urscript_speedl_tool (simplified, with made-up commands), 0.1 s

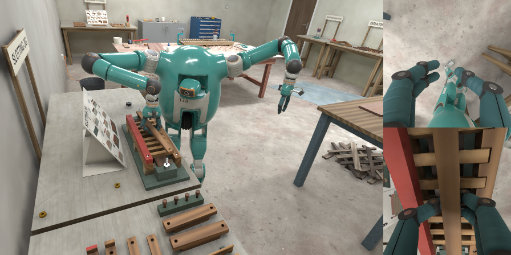R -154 614 969, -6 100 -3, 91 6 41, 0, tips 0 -5 140, 12 7 142, -12 6 142. L 521 508 1119, 0 100 0, -57 0 -82, 25, tips 0 22 146, 12 -21 147, -12 -21 146. Base. Camera 721, 4 51 86, 100 -8 0

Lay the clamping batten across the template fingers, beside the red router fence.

right: speedl(in_tool([0.000, -0.001, -0.012, -0.15, -0.13, -0.03]), a=5)
right: rq_move(255)
right: set_thumb([0.000, 0.000, 0.000])
right: set_index([0.000, 0.000, 0.000])
right: set_middle([0.000, 0.000, 0.000])
left: speedl(in_tool([0.000, 0.000, 0.000, 0.00, 0.00, 0.00]), a=5)
left: rq_move(204)
left: set_thumb([0.000, 0.000, 0.000])
left: set_index([0.000, 0.000, 0.000])
left: set_middle([0.000, 0.000, 0.000])
set_base([0.000, 0.000, 0.00])
